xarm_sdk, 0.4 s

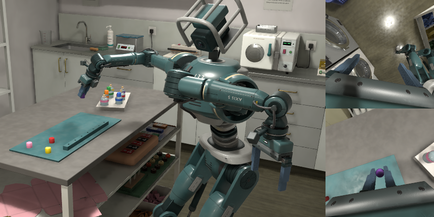R 452 -551 144, 32 -39 -86, -77 -64 0, 23. L 164 571 203, 0 0 -100, 0 -100 0, 110. Base. Camera 817 1320 706, -38 -87 -32, -92 39 4
right.set_servo_cartesian([452.5, -550.9, 143.7, 179.8, -30.4, -50.1])
right.set_gripper_position(176)
left.set_servo_cartesian([163.7, 571.0, 203.2, 180.0, 0.0, 0.0])
left.set_gripper_position(850)
base.move(0.0, 0.0, 0.0)

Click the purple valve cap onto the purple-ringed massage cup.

right.set_servo_cartesian([373.1, -621.7, 142.6, 179.6, -30.1, -59.2])
right.set_gripper_position(0)
left.set_servo_cartesian([163.7, 571.1, 203.2, 180.0, 0.0, 0.0])
base.move(-0.1, -0.1, 0.0)
